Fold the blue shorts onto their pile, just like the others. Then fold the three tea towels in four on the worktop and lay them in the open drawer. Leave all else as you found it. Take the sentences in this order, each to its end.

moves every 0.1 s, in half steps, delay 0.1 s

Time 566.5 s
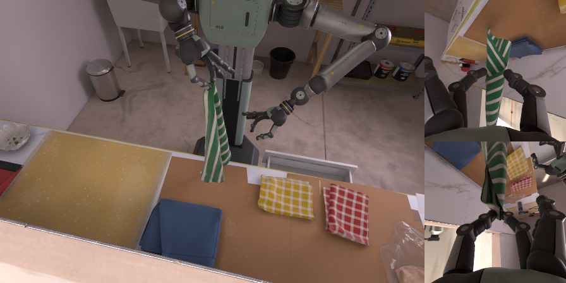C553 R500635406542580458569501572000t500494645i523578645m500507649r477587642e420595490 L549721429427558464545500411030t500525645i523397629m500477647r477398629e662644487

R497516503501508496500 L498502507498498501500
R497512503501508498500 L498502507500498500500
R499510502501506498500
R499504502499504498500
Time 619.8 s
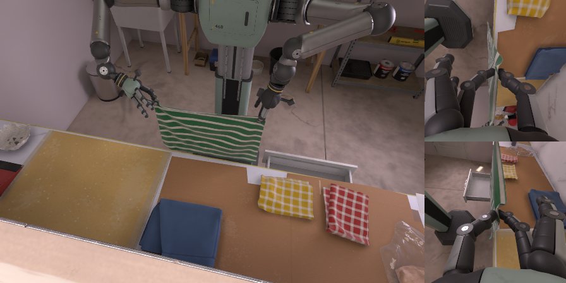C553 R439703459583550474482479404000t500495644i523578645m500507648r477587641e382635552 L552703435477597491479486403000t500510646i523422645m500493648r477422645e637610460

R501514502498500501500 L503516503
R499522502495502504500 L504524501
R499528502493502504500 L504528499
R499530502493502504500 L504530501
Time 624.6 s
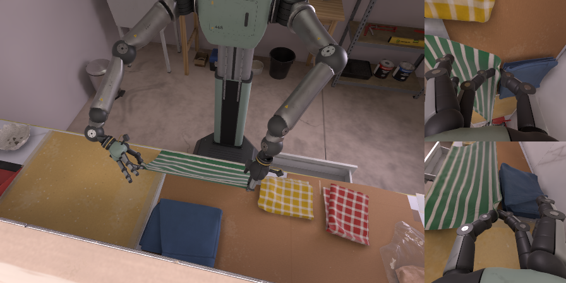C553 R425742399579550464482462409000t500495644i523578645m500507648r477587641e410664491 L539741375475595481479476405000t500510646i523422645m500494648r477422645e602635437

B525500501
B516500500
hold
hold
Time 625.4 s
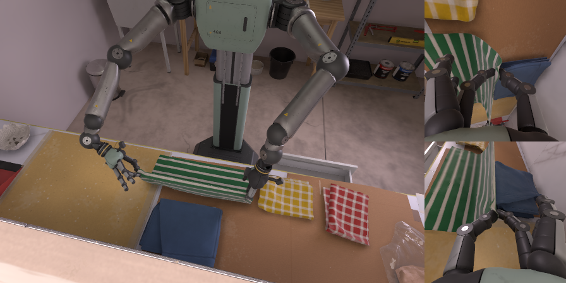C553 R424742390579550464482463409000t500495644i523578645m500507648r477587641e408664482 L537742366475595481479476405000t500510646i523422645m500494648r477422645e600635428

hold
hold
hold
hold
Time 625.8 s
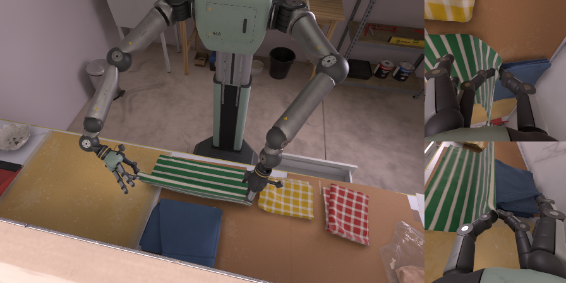C553 R424743389579550464482463409000t500495644i523578645m500507648r477587641e407664481 L537743365475595482479476405000t500510646i523422645m500494648r477422645e600635427

R503496503 L501498502
hold
hold
L505498503
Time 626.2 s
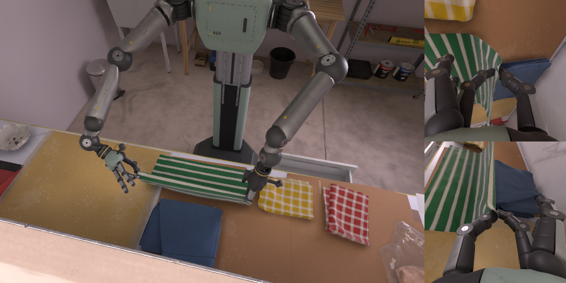C553 R424743389579550464482463409000t500495644i523578645m500507648r477587641e408665481 L537742365475595482479476405000t500510646i523422645m500494648r477422645e599635427

hold
hold
hold
hold
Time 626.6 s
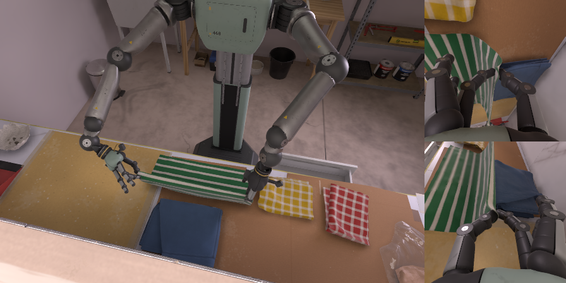C553 R424743389579550464482463409000t500495644i523578645m500507648r477587641e407664481 L537742365475595482479476405000t500510646i523422645m500494648r477422645e600635427

hold
hold
hold
R502496506
R502496508 L504498505
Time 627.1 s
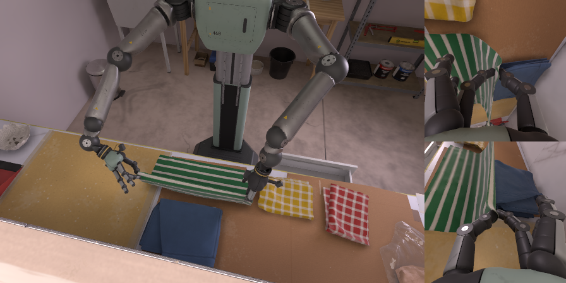C553 R424743389579550464482463409000t500495644i523578645m500507648r477587641e407664481 L537742365475595482479476405000t500510646i523422645m500494648r477422645e600635427

R504498513 L505500511498500501500
R506502519499500502500 L507504517496500501500
R507504525497502503500 L509506522496500501500
R509504531497502503500 L510508528494500502500
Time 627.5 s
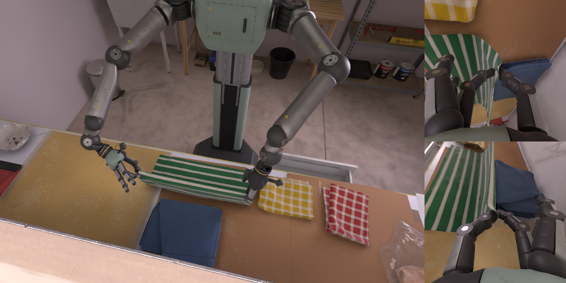C553 R424743391579550464482462409000t500495644i523578645m500507648r477587641e405663483 L537743367475595480479475405000t500510646i523422645m500494648r477422645e602635428

R513506538497502503500 L512510534492500502500
R514510542497500505500 L514512540492500502500
R515512544 L515516544
R513514544499500502500 L515516544498500501500e531520512
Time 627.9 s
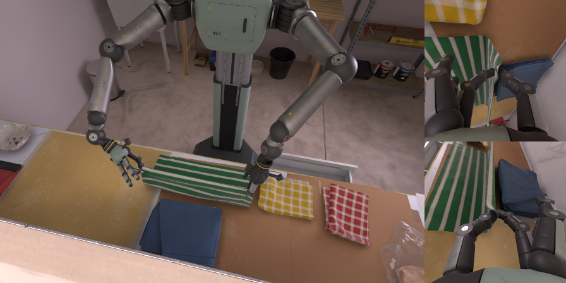C553 R427746398577551462482460410000t500495644i523578645m500507648r477587641e398660491 L539745373474593476479470407000t500510646i523422645m500494648r477422645e609635430

R513516544 L514518542e529528512
R513516544 L514516542e526518511
R513516544 L512518542e517512508
R513518544 L512518542e517508508
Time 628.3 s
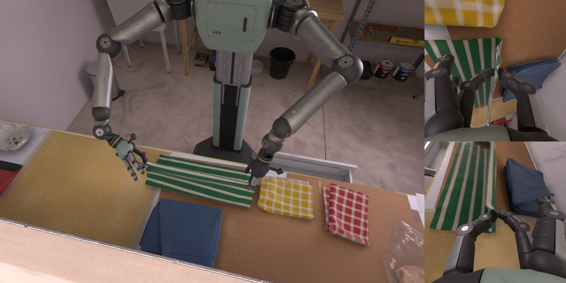C553 R430750408576552462483459410000t500495644i523578645m500507648r477587641e392660500 L543750384473593475479469407000t500510646i523422645m500494648r477422645e617640433

R510516541 L512516540
R510522543 L514522540
R512520540 L511522538502500499500
R511522538 L511522538504500499500
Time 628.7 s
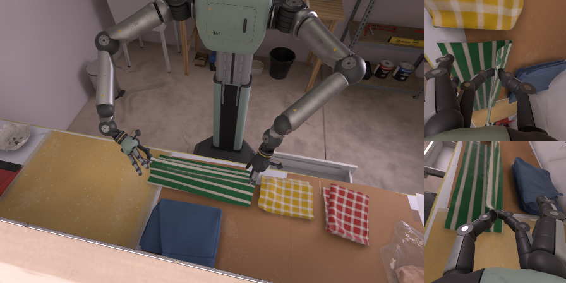C553 R432754416576552462483459410000t500495644i523578645m500507648r477587641e391661504 L544754391473593475479469407000t500510646i523422645m500494648r477422645e620641434

R511522538 L513524536506500500500
R509524539 L511526536508500500500
R509528537 L511528536508500498500
R511528536e504512505 L510528535506500498500
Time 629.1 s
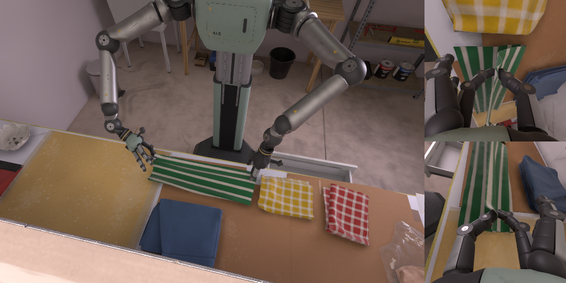C553 R434760424576552462483459410000t500495644i523578645m500507648r477587641e389663508 L546760399474594479479474406000t500510646i523422645m500494648r477422645e621644436

R508528535e504512505 L510530535506500498500
R508530533e506516505 L511530530508500498500
R509530531 L510528528510500499500
R508526527 L507524525508500500500
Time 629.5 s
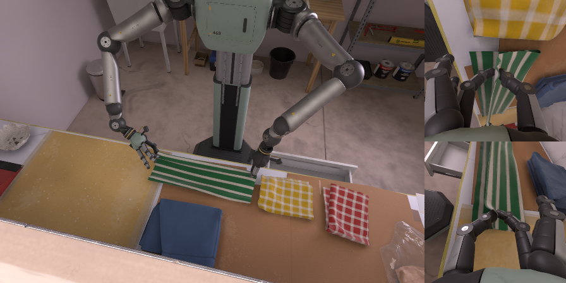C553 R436766431577552462483459410000t500495644i523578645m500507648r477587641e390665510 L548767406475596484479479405000t500510646i523422645m500494648r477422645e621648436

R504520522 L506522519506500498500
R503516518 L505518515506500498500e494522502
R503512512 L505512511504500499500e502522506
R502506508 L507506508504500499500e501514504
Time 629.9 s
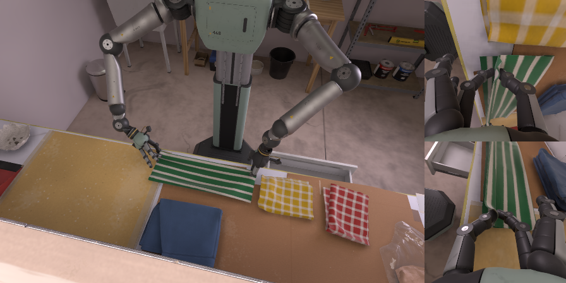C553 R437772436577552462483459410000t500495644i523578645m500507648r477587641e391669512 L549772411476597490479485404000t500510646i523422645m500494648r477422645e620652437

R501500504
L502500501
hold
R501498502
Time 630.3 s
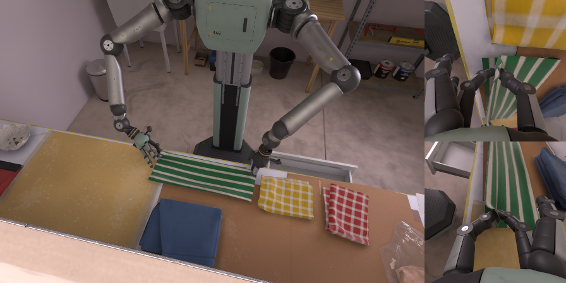C553 R437773436577552462483459410000t500495644i523578645m500507648r477587641e391669512 L550773411477597491478486403000t500510646i523422645m500494648r477422645e620653437

hold
R500494500 L502496501
R499486498 L501490498498500501500
R498478494 L500484494
R497472490 L499480490498500501500
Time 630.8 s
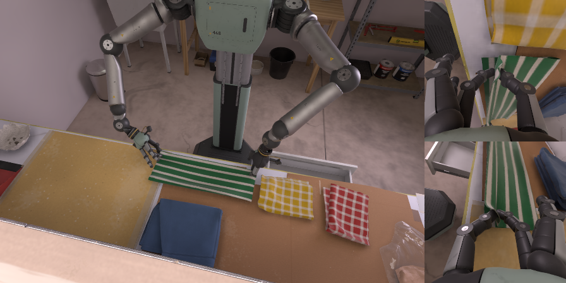C553 R437772436576552462483459410000t500495644i523578645m500507648r477587641e391668512 L550772411477597491478486403000t500510646i523422645m500494648r477422645e621653437

R496466487 L499478488498500501500
R497460482 L497474484496498501500
R496458478 L497470482
R494454473 L496468480496500501500
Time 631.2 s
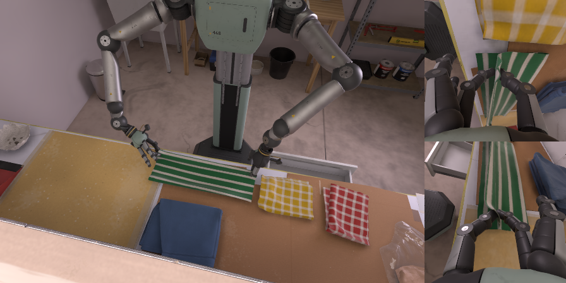C553 R436765433576552462483459410000t500495644i523578645m500507648r477587641e389664512 L549768408476597489479484404000t500510646i523422645m500494648r477422645e621650437

R493456471 L498472478
R492462467 L497476476496500501500
R492472465 L495480476496500501500
R492480465 L496486478496500501500
